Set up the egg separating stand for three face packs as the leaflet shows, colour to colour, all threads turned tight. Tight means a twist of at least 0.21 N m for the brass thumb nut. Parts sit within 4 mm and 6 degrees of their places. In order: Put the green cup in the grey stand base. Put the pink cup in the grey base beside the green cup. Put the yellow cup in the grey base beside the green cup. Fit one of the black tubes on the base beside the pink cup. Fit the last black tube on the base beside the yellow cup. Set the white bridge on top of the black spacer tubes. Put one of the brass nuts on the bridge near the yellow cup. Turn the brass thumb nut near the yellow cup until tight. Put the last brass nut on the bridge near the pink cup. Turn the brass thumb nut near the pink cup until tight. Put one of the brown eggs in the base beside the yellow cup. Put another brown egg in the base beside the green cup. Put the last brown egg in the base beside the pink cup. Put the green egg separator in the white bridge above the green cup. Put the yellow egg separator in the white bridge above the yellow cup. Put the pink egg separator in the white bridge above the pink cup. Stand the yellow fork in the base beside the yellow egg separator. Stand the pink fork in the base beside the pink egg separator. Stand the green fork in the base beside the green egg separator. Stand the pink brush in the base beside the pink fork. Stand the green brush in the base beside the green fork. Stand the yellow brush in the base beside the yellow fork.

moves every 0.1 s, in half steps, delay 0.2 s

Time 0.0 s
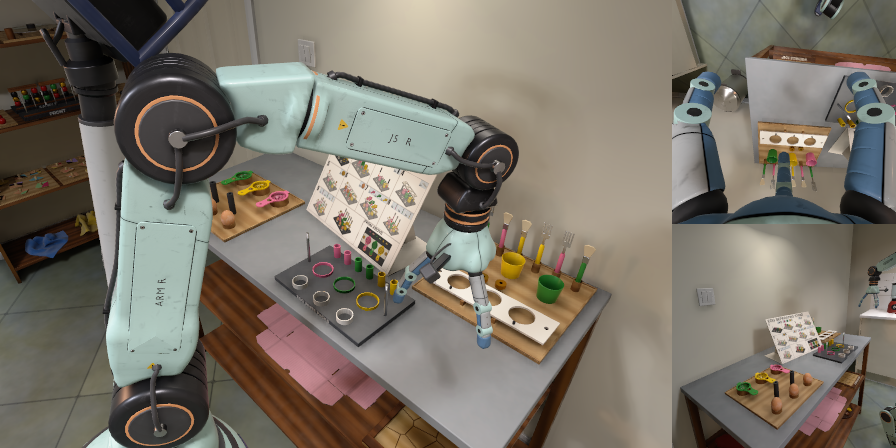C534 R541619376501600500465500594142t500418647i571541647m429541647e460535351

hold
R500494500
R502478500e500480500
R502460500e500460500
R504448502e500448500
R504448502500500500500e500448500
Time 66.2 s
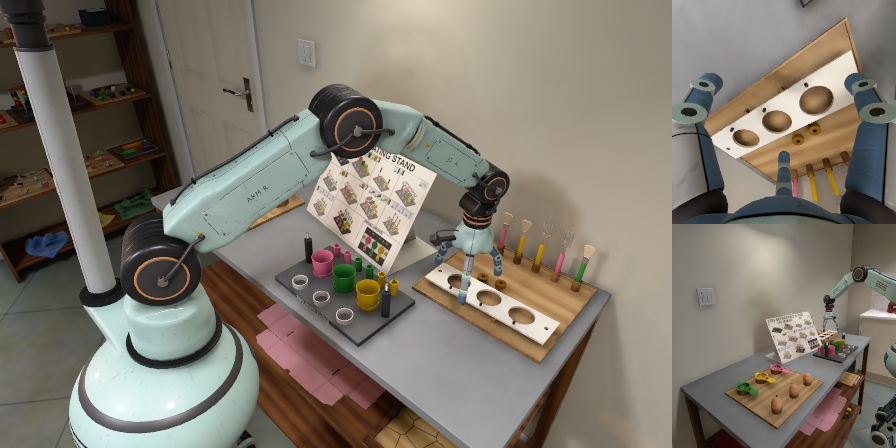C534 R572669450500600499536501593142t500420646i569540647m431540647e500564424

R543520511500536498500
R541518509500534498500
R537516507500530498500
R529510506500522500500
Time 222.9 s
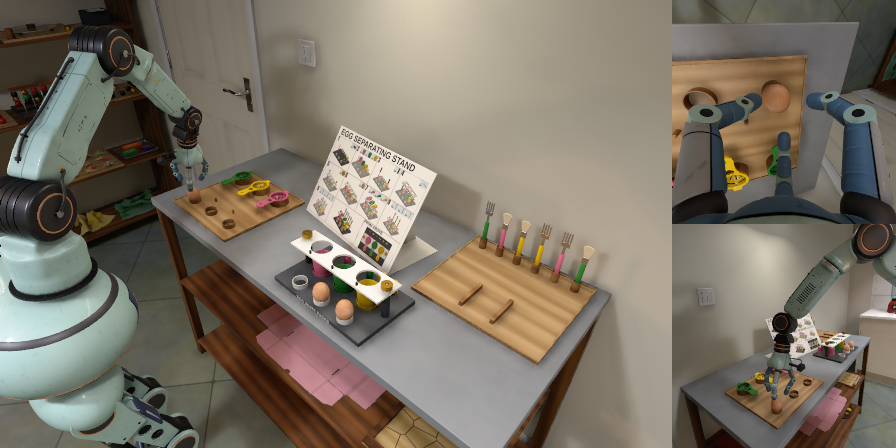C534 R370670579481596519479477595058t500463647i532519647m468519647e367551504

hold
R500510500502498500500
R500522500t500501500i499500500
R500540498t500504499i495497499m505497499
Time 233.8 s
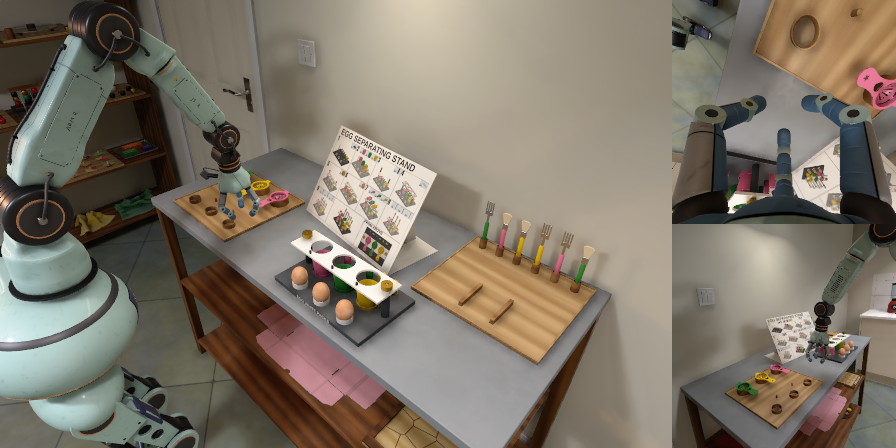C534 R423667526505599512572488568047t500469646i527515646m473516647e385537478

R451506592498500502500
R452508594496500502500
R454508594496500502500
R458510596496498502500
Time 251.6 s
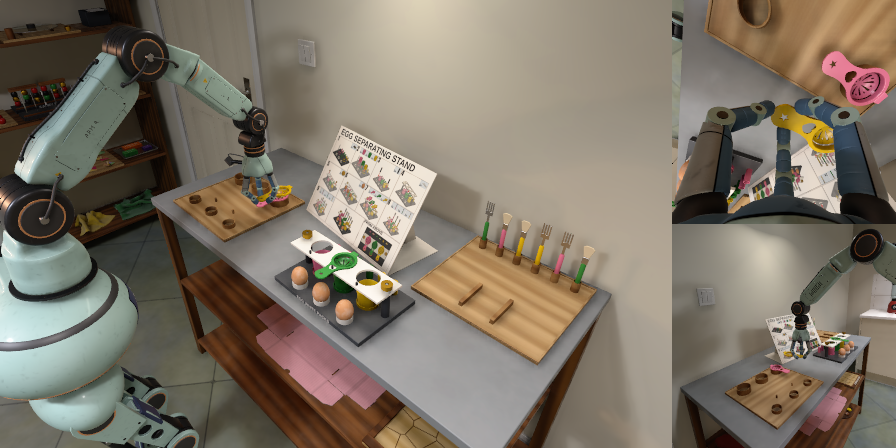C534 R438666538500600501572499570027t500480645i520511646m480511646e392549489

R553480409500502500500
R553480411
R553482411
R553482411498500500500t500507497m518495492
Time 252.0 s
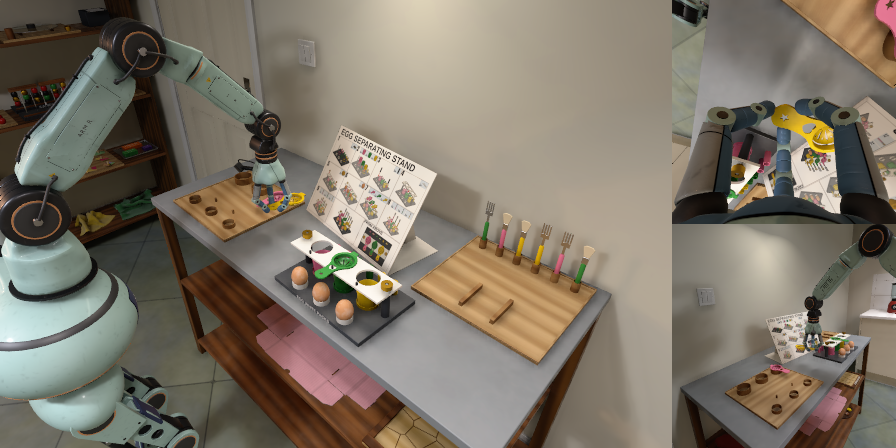C534 R449662519500600501572499569028t500480645i520512646m480511646e397544478

R553480411
R553482411
R553486411
R555492411
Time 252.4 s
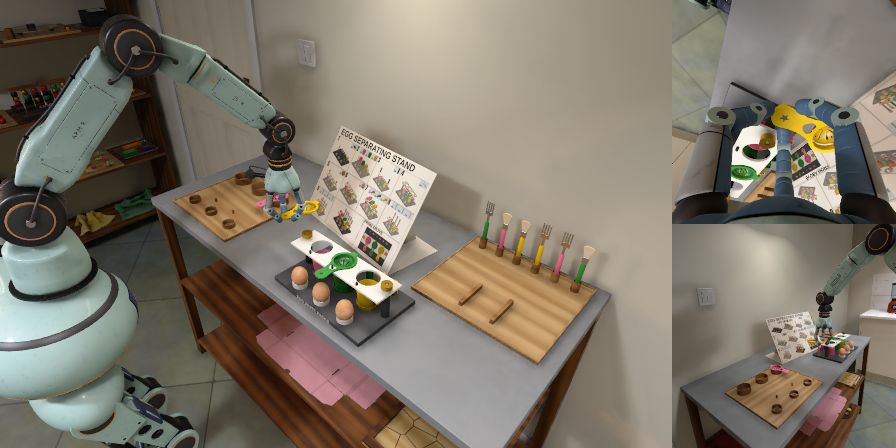C534 R461658499500600501572499569028t500480645i520512646m480511646e400542468

R555496409
R553500409
R553502409
R555504407
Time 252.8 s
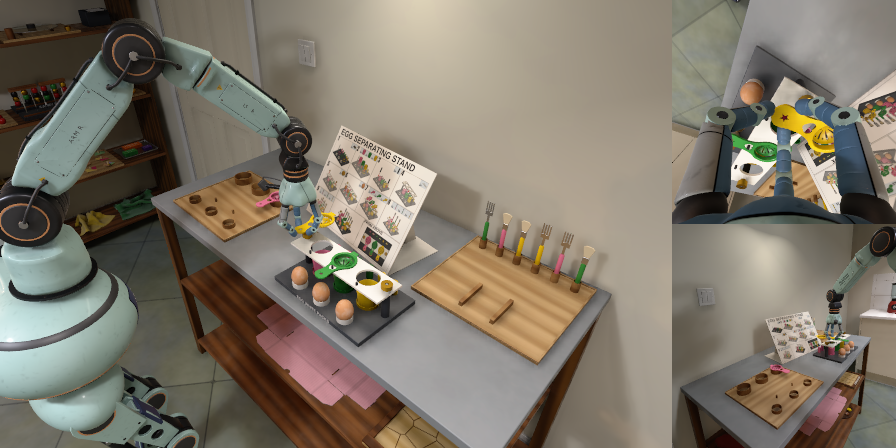C534 R473656480500600501572500569028t500480645i520512646m480511646e406542459

R555504411t500506498i482495492m519495492
R555504411
R553506409498502500500
R553506411
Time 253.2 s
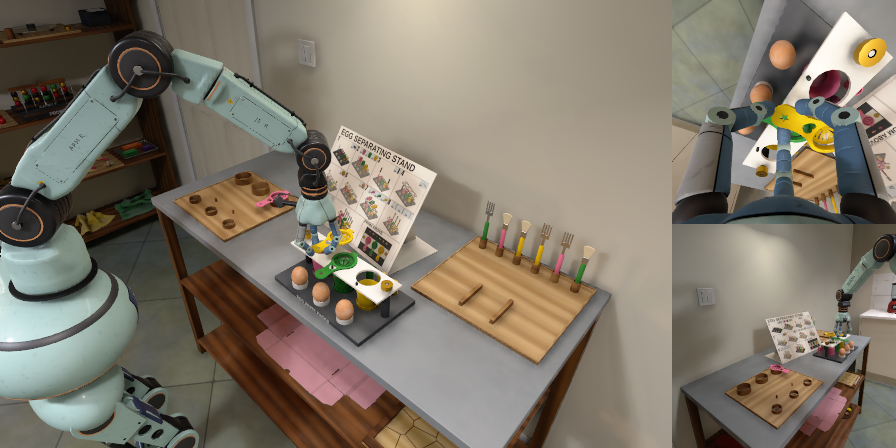C534 R485657460500600500572500569028t500480645i520512646m480511646e412546451

R549508416
R544512426
R532512447
R519508468t500506498
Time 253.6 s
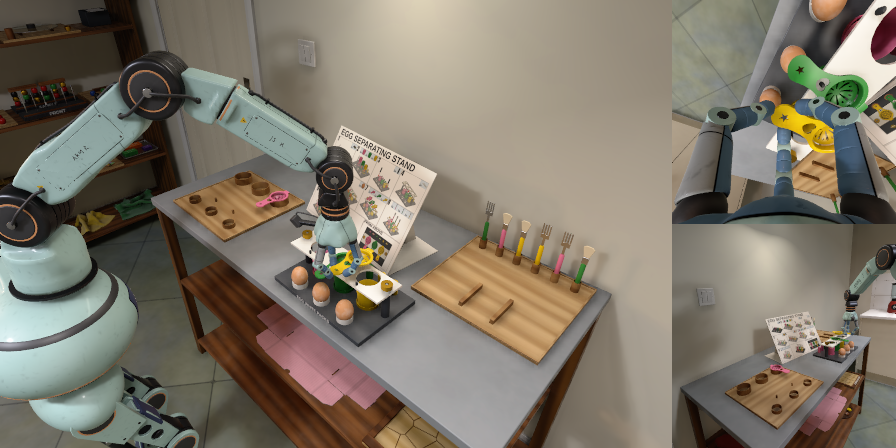C534 R496658442499600500573501568028t500480645i520512646m480511646e420553442

R509502485i481496492m519496492
hold
hold
Rt500505498
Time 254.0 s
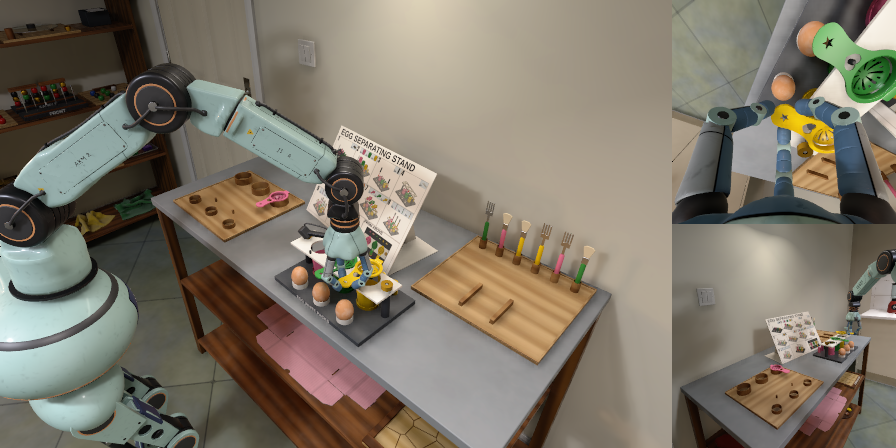C534 R500660435500600500573501568028t500480645i520512646m480512646e423557438

R500502500
R500508502502500498500
R498514504502502496500
R498518504502502496500m520496491
R500518502
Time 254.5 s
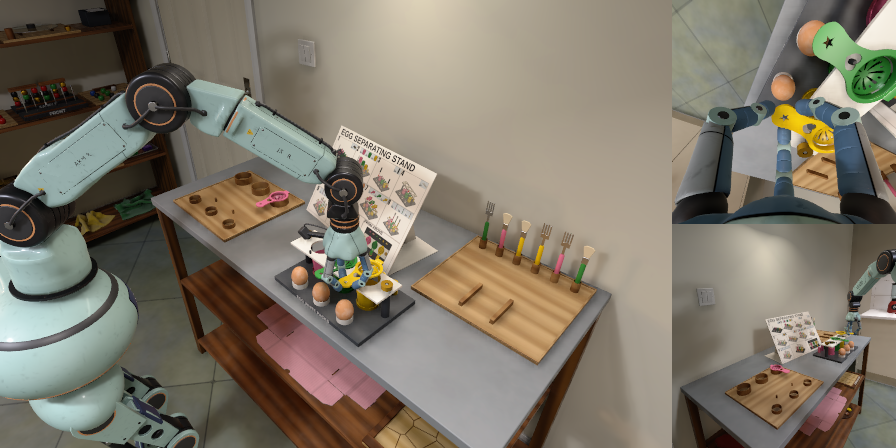C534 R500660436500600500573500568028t500480645i520512646m480512646e423557438

R500518500
R500518500
R498516500
R498514500t500504498
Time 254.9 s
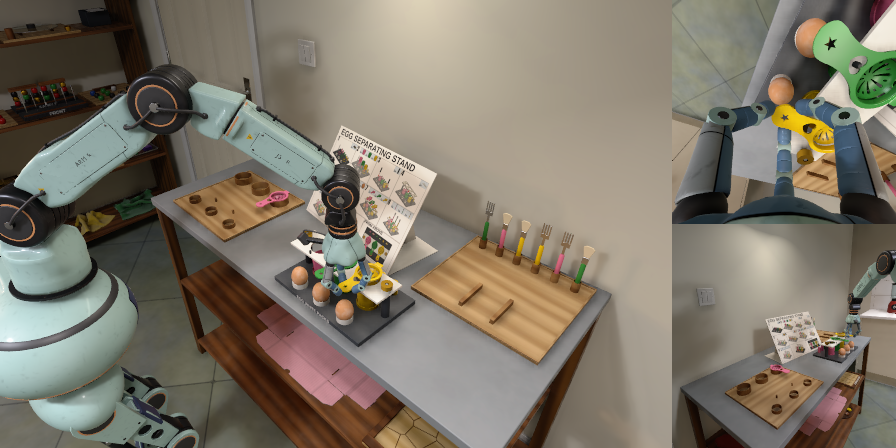C534 R500664436502600501573498568028t500480645i520512646m480512646e424558438

hold
hold
R500500498
hold
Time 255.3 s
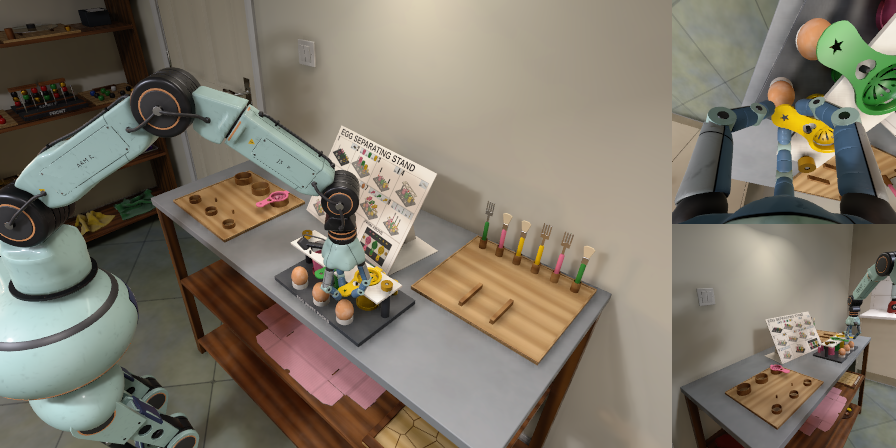C534 R499667436502600501573498568028t500480645i520512646m480512646e424559438

R500500500
hold
Rt500503499i487496495m513496495
Rt500501500i497499499m503499499
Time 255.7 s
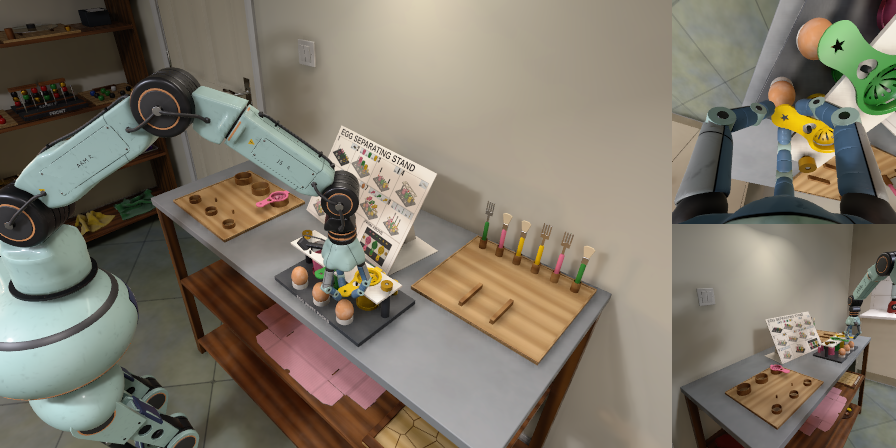C534 R499667436502600501573498568028t500480645i520512646m480512646e424559438

Rt500498500i501501500m499501500
Rt500496500i503502500m497502500
Rt500496500i503502500m497502500
Rt500497500
Rt500497500
Rt500497501
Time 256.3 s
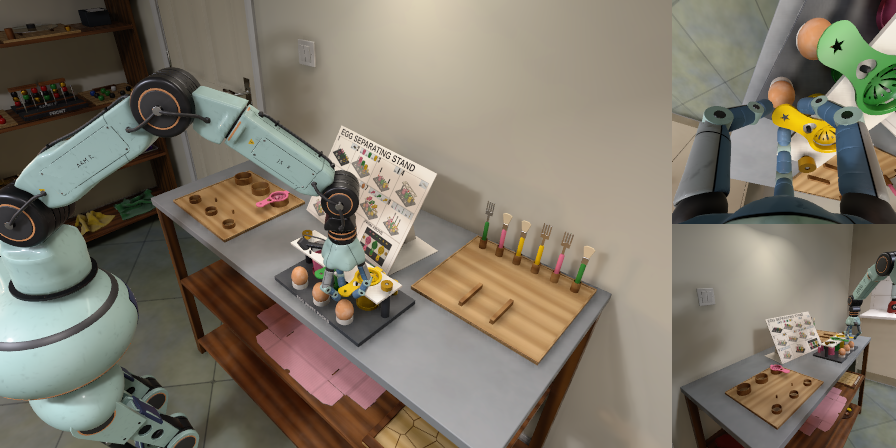C534 R499667436502600501573498568035t500476646i523514646m477513646e424559438

Rt500497501i501500500m499500500
hold
Rt500498500
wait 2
R500488500
R498474502t500498500i503501500m497502500
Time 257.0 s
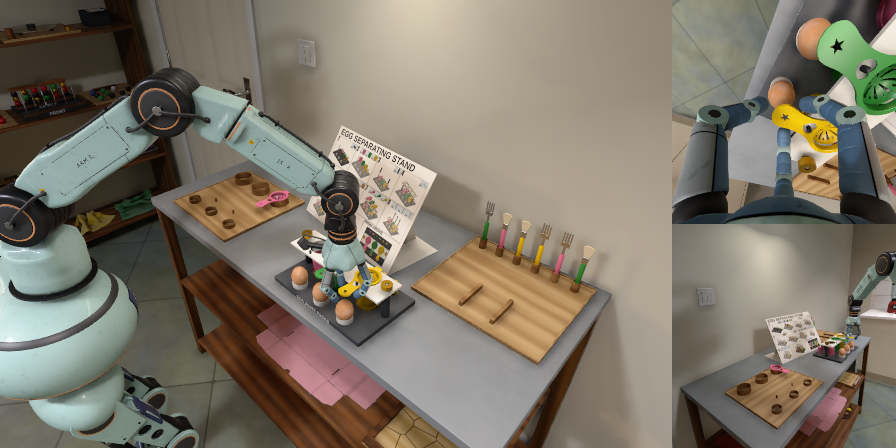C534 R499667436502600501573498568041t500471646i525514647m475514647e424559438

R493466511
R486464525t500498500i502501500
R474468550
R464474571
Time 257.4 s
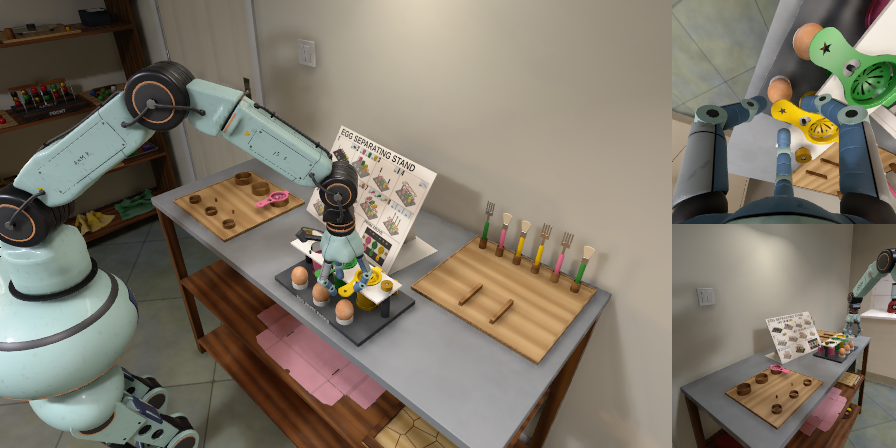C534 R498662438502600501573498568046t500469646i527515647m473516647e422556438

R455482586
R449488592500498502500
R448492595
R448492597
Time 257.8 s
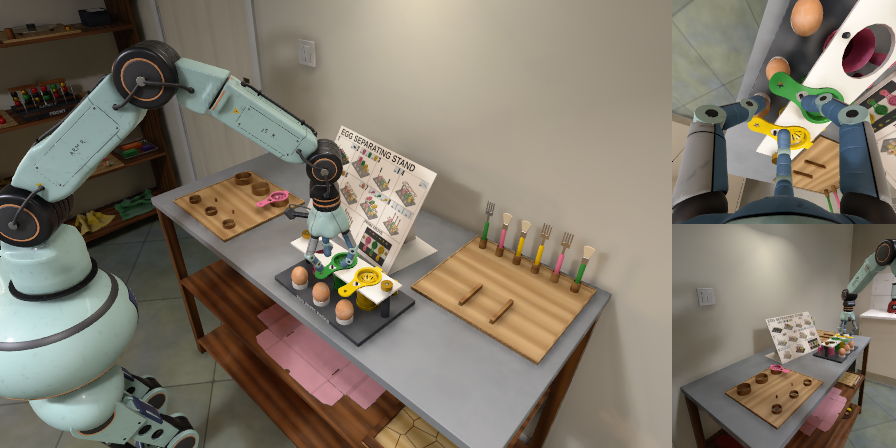C534 R490657454502600501573498568047t500469646i527515647m472516647e416549445

R450492596
R450494596
R448496597500500502500
R448500597
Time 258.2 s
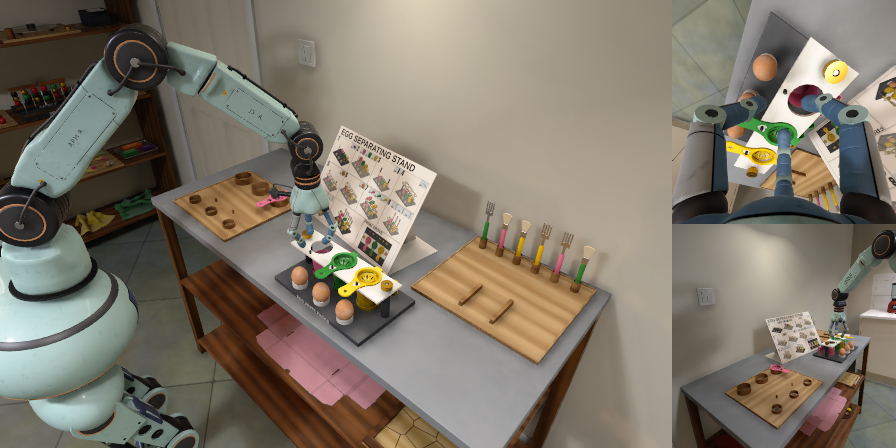C534 R479655474502600501573498568047t500469646i527515647m472516647e409544455

R450504594
R450510594
R449518592
R450526594500498502500
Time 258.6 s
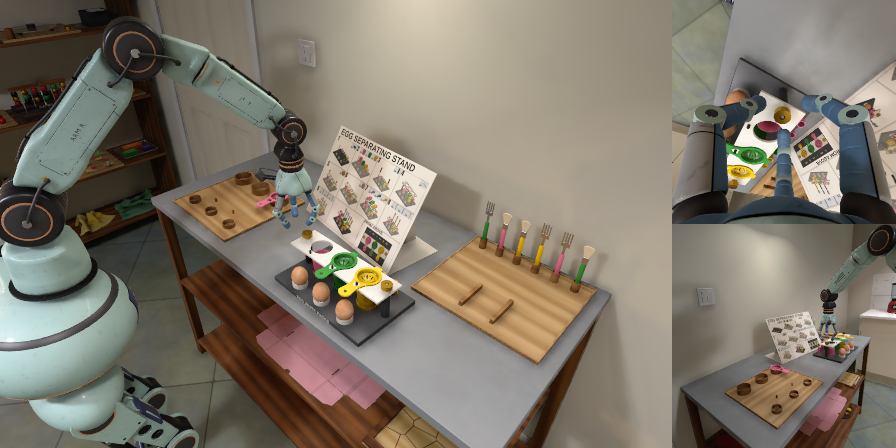C534 R467655495502600500573499568047t500469646i527515647m472516647e403542464

R450530594
R451528592
R451528592
R450528594
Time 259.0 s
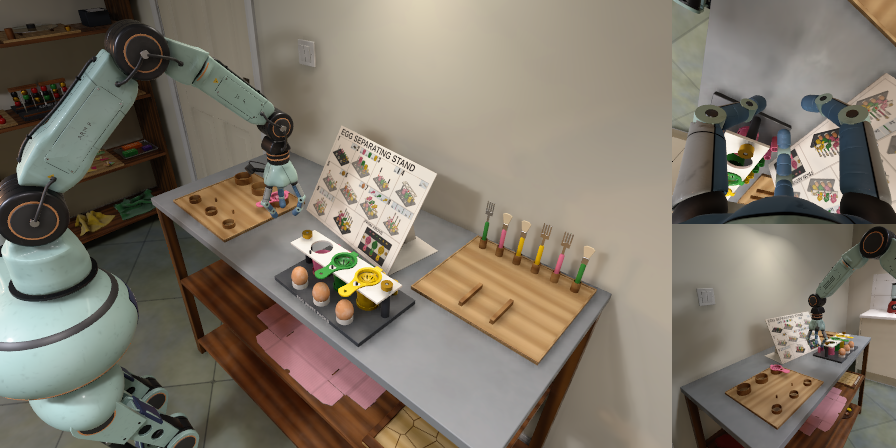C534 R456661515501600500572500569047t500469646i527515647m472516647e400545474

R449530592
R451528592
R451528592
R451528590
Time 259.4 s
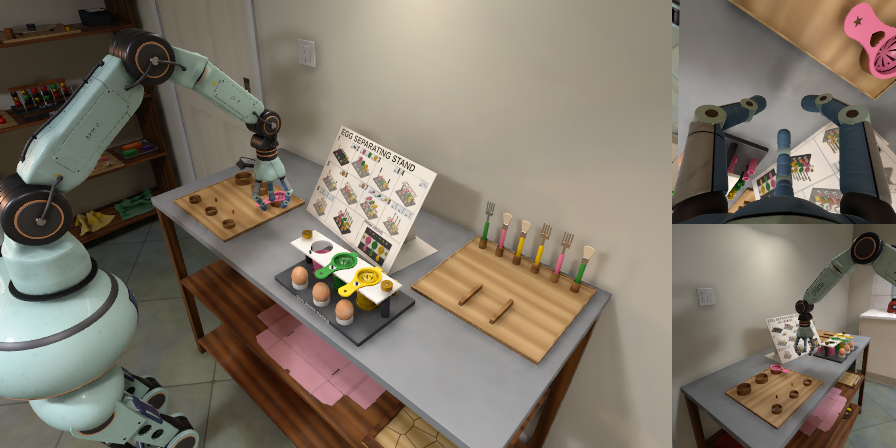C534 R445667536501600500572500569047t500469646i527515647m472516647e397550485

R453526586
R456524580
R471518557502498500500
R481512534
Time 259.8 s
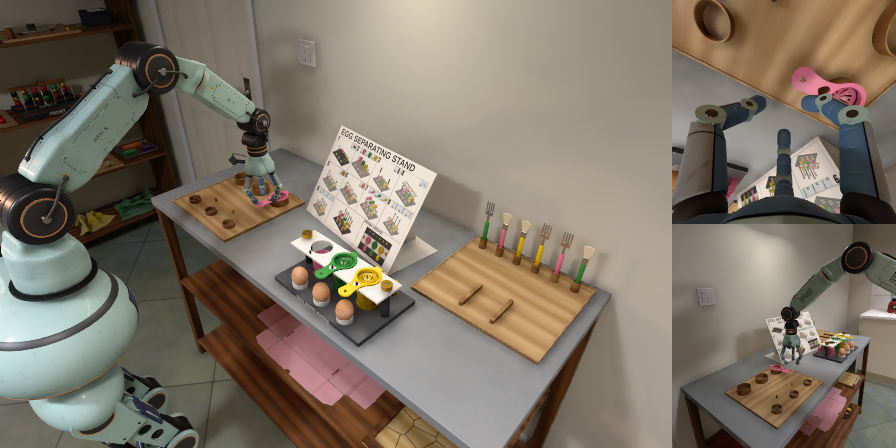C534 R434673555501600500572500569047t500469646i527515647m472516647e393558497

R491504515
hold
hold
hold
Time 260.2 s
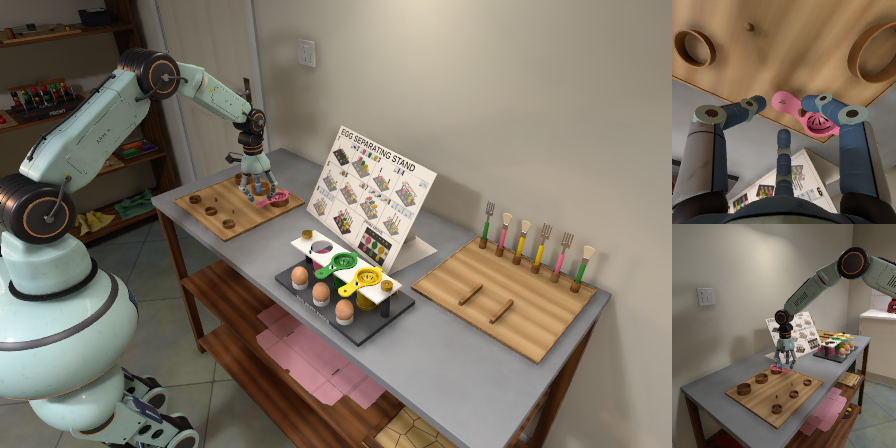C534 R431675561501600501572499570047t500469646i527515647m472516647e391563501

hold
R500508500
R500516500
R500528500
R500536500i499500500
R500532500t500504499i495497498m505497498
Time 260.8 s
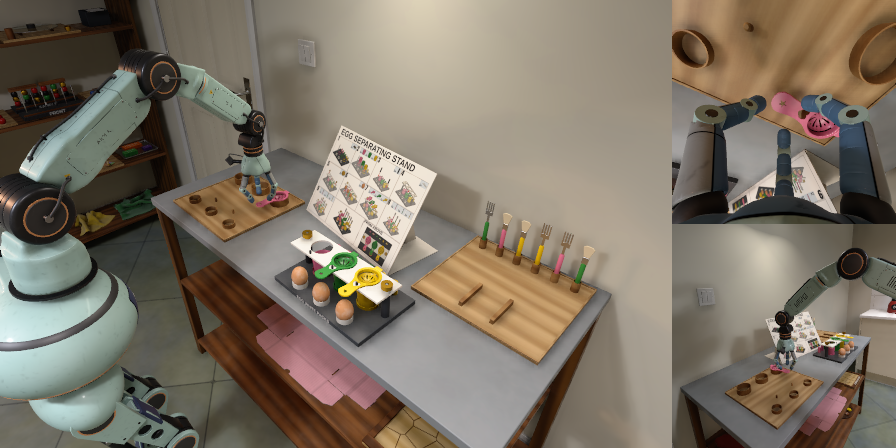C534 R431677561501600501572499570047t500469646i527515647m472516647e392564502

R500522500t500503500i498499500m503498500
Rt500504499i494497498m506497498
R500504500t500500501i500500501m500500501
Rt500503499i496498499m504498499
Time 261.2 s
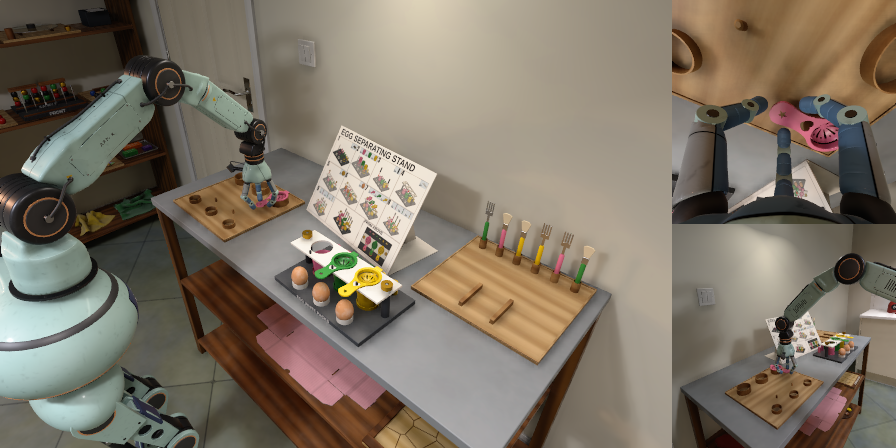C534 R431683561501600501572499570041t500471646i524514646m475514646e393568503

R500500500498500502500t500503501i498499501m502499501
Rt500504501i497498501m503498501
R500500500500500500500t500503501m502498501
Rt500505500i502501500m498501500
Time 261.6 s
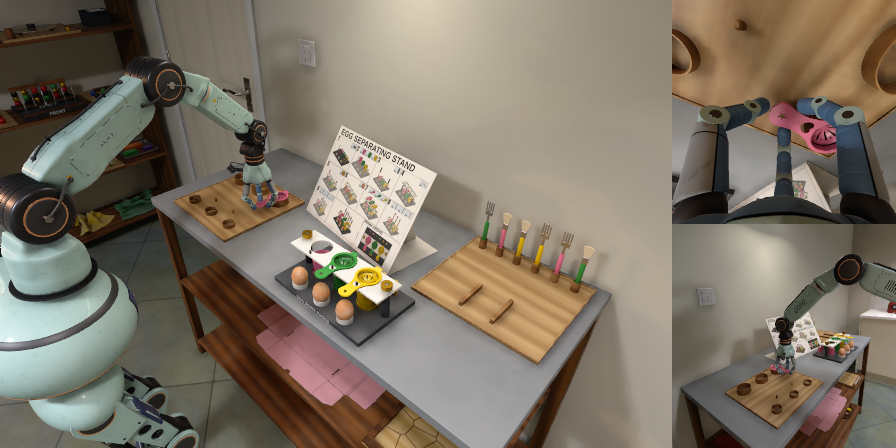C534 R431683562500600500572500570035t500474646i522513646m478513646e393568504

Rt500503499i497498499m503498499
Rt500507497i490494496m510495496
Rt500510495i484491493m516491493
Rt500512495i483491492m517491492
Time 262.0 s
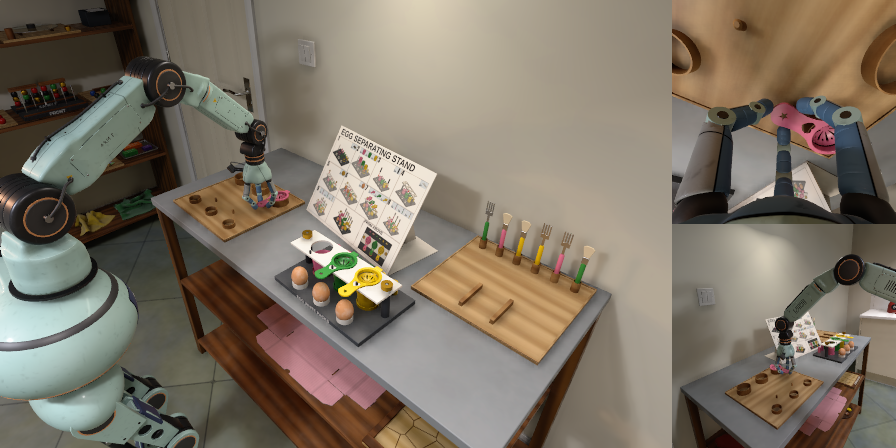C534 R431683562500600500572500570032t500478647i522512647m478513647e393568504

hold
hold
R500488500
R500474500t500509495
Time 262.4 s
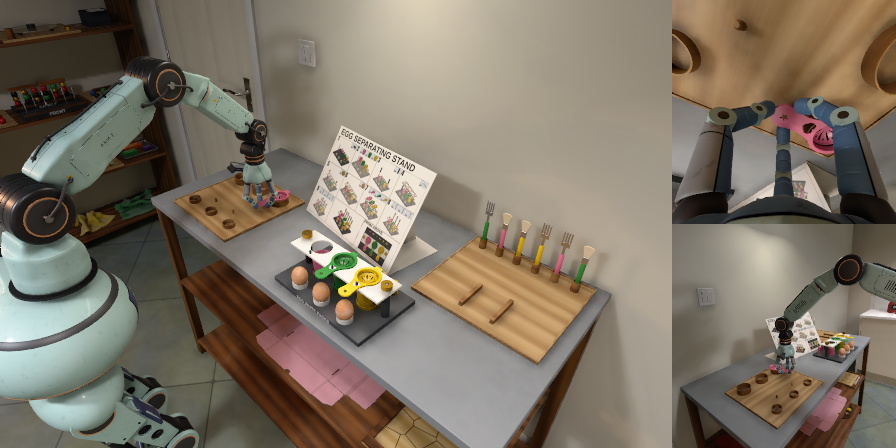C534 R431683562500600500572500570027t500480645i520510646m480511646e393568504

R502462496
R503458492
R512464473
R520474454
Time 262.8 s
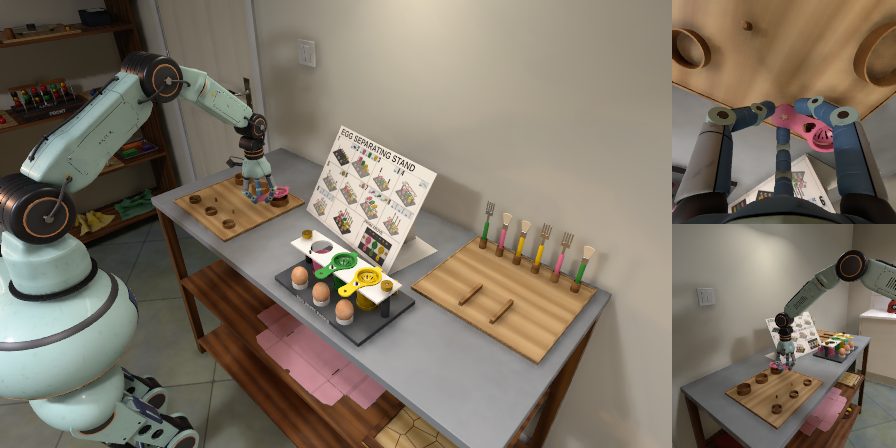C534 R431677561500600500572500570027t500480645i520510646m480511646e392565502

R528478431
R535474415
R540472404t500509497i483493492
R540472404498502500500
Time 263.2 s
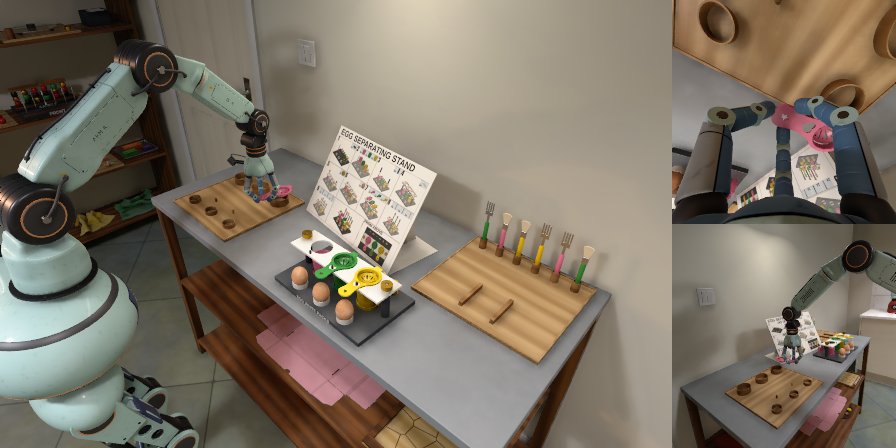C534 R436671549500600501572499570027t500480645i520510646m480511646e393558496

R538472405
R538472405
R538472405
R540472404
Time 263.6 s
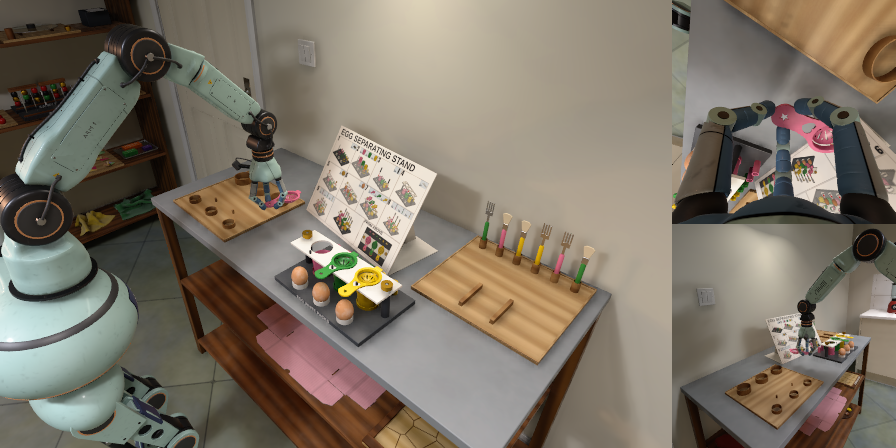C534 R445665529500600500572500569027t500480645i520510646m480510646e396548484

R540472404
R540472406
R538474407500502502500
R538474407
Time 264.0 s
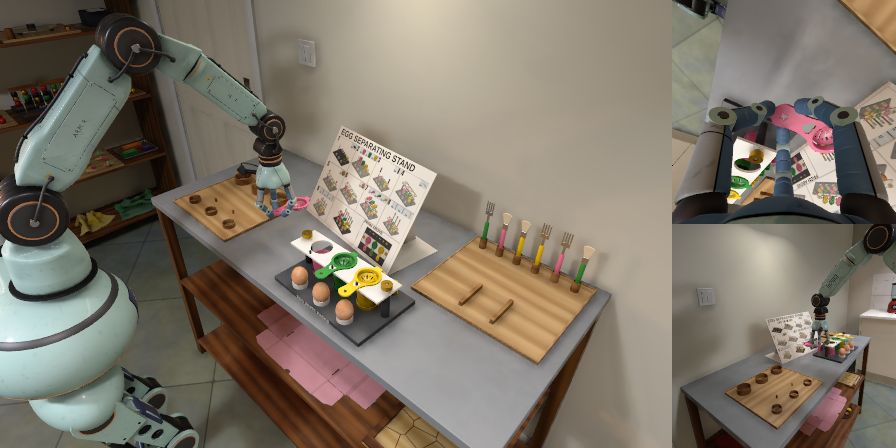C534 R453659508500600500572500569027t500480645i520511646m480510646e398542472

R538474405498500500500
R540474404m517493492
R539486409
R535502415
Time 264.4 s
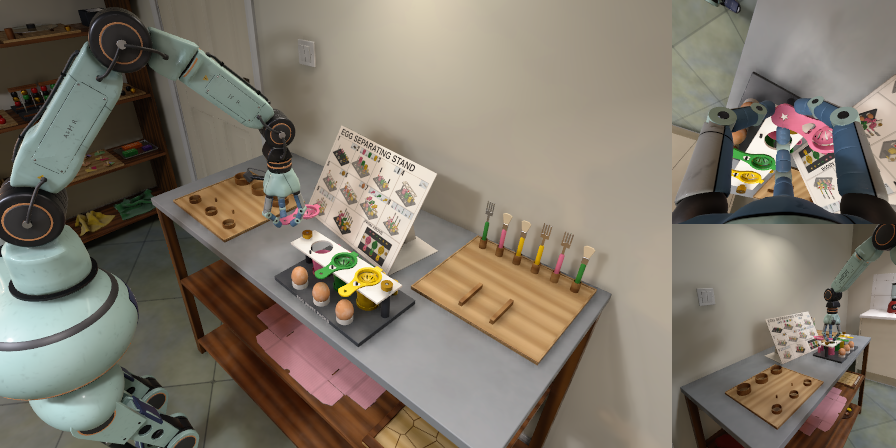C534 R462653487499600500573500569027t500480645i520511646m480510646e399538462

R530522429
R524534446
R515534465
R508526479
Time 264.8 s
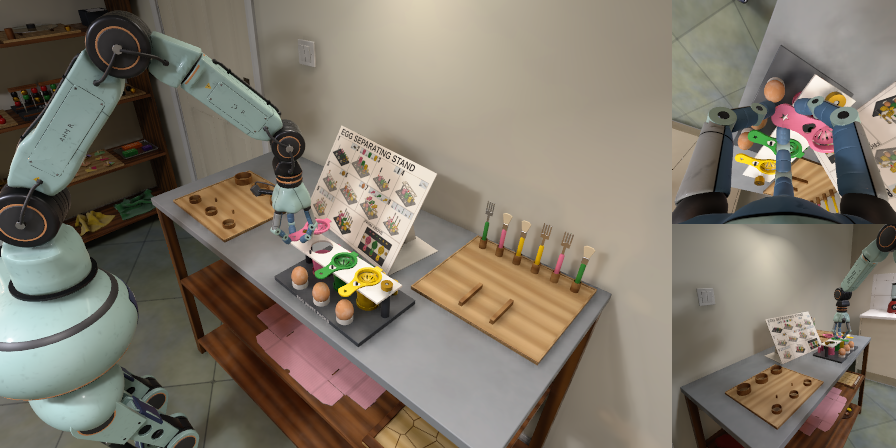C534 R469655470499600500573500569027t500480645i520511646m480511646e403538454

R501516492
R500506498
R500500500
hold
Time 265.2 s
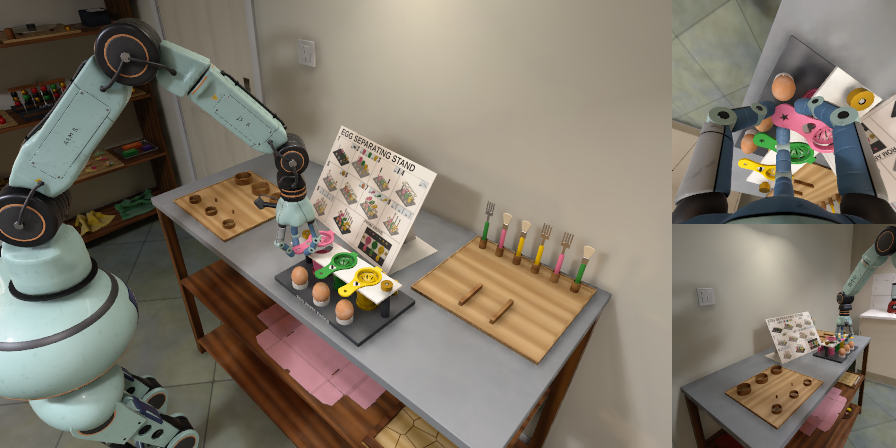C534 R471660466500600500573501569027t500480645i520511646m480511646e407541453

hold
R500506502502502498500
R500512504506502496500
R500516504
R500518502
R500518500
